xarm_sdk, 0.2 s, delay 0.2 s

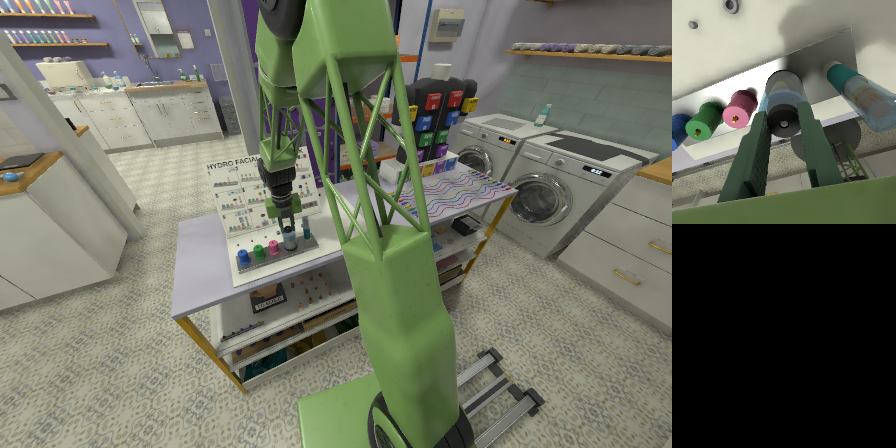R 655 175 953, 1 0 -100, 7 -100 0, 27. Base. Head -16 40. Camera 22 172 1495, 74 -21 -64, -27 -96 0
arm.set_servo_cartesian([654.7, 174.8, 953.1, 179.8, -0.5, 3.8])
arm.set_gripper_position(219)
base.move(0.0, 0.0, 0.0)
head.move(-15.6, 39.9)

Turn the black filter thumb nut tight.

arm.set_servo_cartesian([652.7, 175.0, 953.0, 180.3, -0.4, -34.5])
arm.set_gripper_position(150)
head.move(-15.7, 39.9)
